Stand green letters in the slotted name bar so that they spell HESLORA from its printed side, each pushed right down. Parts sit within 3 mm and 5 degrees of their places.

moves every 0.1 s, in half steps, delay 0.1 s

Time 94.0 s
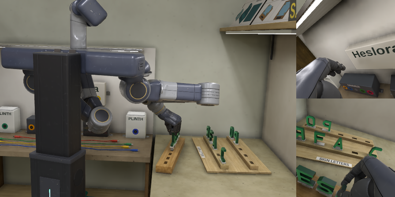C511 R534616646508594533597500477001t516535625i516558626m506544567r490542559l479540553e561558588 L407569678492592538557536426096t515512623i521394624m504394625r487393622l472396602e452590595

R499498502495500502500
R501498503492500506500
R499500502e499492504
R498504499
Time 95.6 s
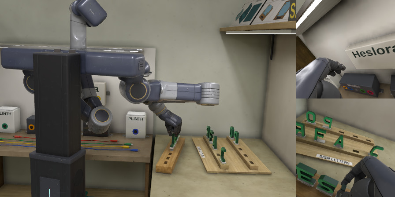C511 R534618646506595529597501477004t516533625i516559626m506544567r490542559l479540553e561558588 L407569678492592538557536426096t515512623i521394624m504394625r487393622l472396602e452590595

R507458509501498498500t499490500i499511500m500500502r500499503l500500502
R530454530503494497500t499488499i499514499m500501504r500498503e505468487
R552462550507492498500r500498503e506466479
R567474562509490499500m500501503r500499503l500500502e504476476
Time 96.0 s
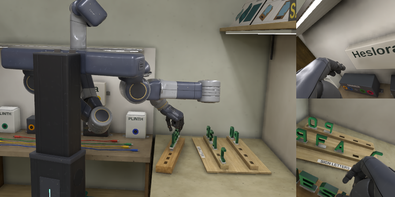C511 R537611649506595530598501479017t516524625i515569626m506544568r490540561l478540555e562554587 L407569678492592538557536426096t515512623i521394624m504394625r487393622l472396602e452590595

R572486566510490497500m500500502e505488480
R573492569510490497500m500499504r500500502l500500502e501498492
R573496569510490497500r500500502l500500502e502504494
R573498569510490497500m500500502e501508503
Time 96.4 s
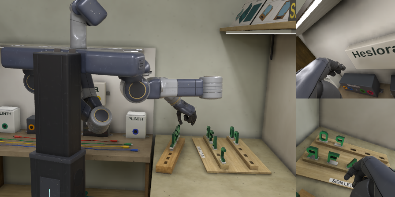C511 R555607666504593537599501487025t515519624i515575625m506544573r490539564l478540557e562550583 L407570678492592538557536426096t515512623i521394624m504394625r487393622l472396602e452590595

R571500568509490499500r500501502l501499502e499508508
R571504570511488500500e497512514
R571506568511488498500e497518516
R570510565510490497500e494518528
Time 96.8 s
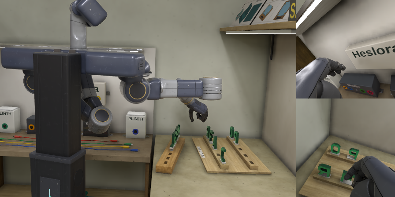C511 R572608682501590543600501495026t515519624i515575625m506544574r490540566l479539559e562553586 L407569678492592538557536426096t515512623i521394624m504394625r487393622l472396602e452590595

R565516561509492499500e492518533
R549526547506494500500
R528530529504496499500
R510520512
